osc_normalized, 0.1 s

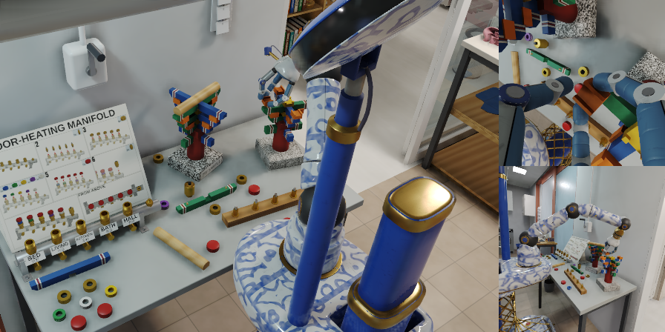R 549 -250 988, 14 54 -83, -25 -79 -55, 27, tips 0 -19 145, 20 10 146, -20 10 146. Base. Camera -528 791 1964, 56 -52 -64, -62 -78 9

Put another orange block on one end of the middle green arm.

[-0.004, 0.000, -0.010, 0.000, 0.000, 0.000, 0.83, 0.000, 0.000, 0.000, 0.000, 0.000, 0.000, 0.000, 0.000, 0.000, 0.000, 0.000, 0.000]
